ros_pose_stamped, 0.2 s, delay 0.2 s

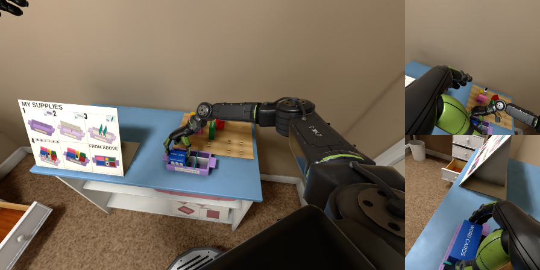R 507 -114 848, -33 26 -91, 59 81 1, 66, tips 15 6 124, 24 87 125, 6 87 125, -10 43 56, -22 42 51. L 441 82 1391, -12 -77 -62, -99 7 11, 96, tips 15 12 123, 21 -106 124, 4 -106 125, -13 -107 122, -28 -104 102. Base. Head -25 48. Camera 95 -34 1422, 60 -29 -75, -43 -90 0
right_pose: {position: {x: 0.5070, y: -0.1136, z: 0.8476}, orientation: {x: -0.301, y: -0.929, z: -0.074, w: 0.203}}
right_gripper: {position: 0.0662}
right_thumb: {thumb_x: 0.0147, thumb_y: 0.0061, thumb_z: 0.1245}
right_index: {index_x: 0.0236, index_y: 0.0872, index_z: 0.1254}
right_middle: {middle_x: 0.0064, middle_y: 0.0874, middle_z: 0.1252}
right_ring: {ring_x: -0.0105, ring_y: 0.0430, ring_z: 0.0557}
right_little: {little_x: -0.0219, little_y: 0.0420, little_z: 0.0511}
left_pose: {position: {x: 0.4406, y: 0.0820, z: 1.3909}, orientation: {x: 0.631, y: -0.642, z: 0.259, w: 0.350}}
left_gripper: {position: 0.0960}
left_thumb: {thumb_x: 0.0150, thumb_y: 0.0120, thumb_z: 0.1231}
left_index: {index_x: 0.0211, index_y: -0.1057, index_z: 0.1242}
left_middle: {middle_x: 0.0040, middle_y: -0.1062, middle_z: 0.1253}
left_ring: {ring_x: -0.0126, ring_y: -0.1069, ring_z: 0.1215}
left_little: {little_x: -0.0281, little_y: -0.1044, little_z: 0.1022}
base: {forward: 0.0000, left: 0.0000, turn_left: 0.000}
head: {pan: -0.443, tilt: 0.839}

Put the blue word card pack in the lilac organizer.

right_pose: {position: {x: 0.5069, y: -0.1137, z: 0.8354}, orientation: {x: -0.301, y: -0.929, z: -0.074, w: 0.202}}
right_gripper: {position: 0.0513}
right_thumb: {thumb_x: 0.0159, thumb_y: 0.0263, thumb_z: 0.1234}
right_index: {index_x: 0.0235, index_y: 0.0771, index_z: 0.1253}
right_middle: {middle_x: 0.0056, middle_y: 0.0772, middle_z: 0.1241}
right_ring: {ring_x: -0.0107, ring_y: 0.0434, ring_z: 0.0555}
right_little: {little_x: -0.0212, little_y: 0.0411, little_z: 0.0519}
left_pose: {position: {x: 0.4404, y: 0.0820, z: 1.3910}, orientation: {x: 0.631, y: -0.642, z: 0.259, w: 0.350}}
base: {forward: 0.0002, left: -0.0001, turn_left: 0.000}
